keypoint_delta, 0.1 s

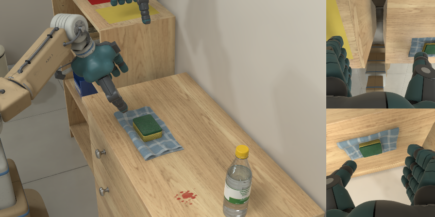R -140 760 1198, 37 88 31, -29 -21 94, 116, tips 0 -72 180, 43 70 184, 14 70 184, -14 70 184, -43 70 184. L -96 652 1549, 1 100 0, 43 0 -90, 156, tips 0 97 180, 43 -93 183, 14 -93 183, -14 -93 183, -43 -93 183. Camera 940, 0 57 82, 100 0 0

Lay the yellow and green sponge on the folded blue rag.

done
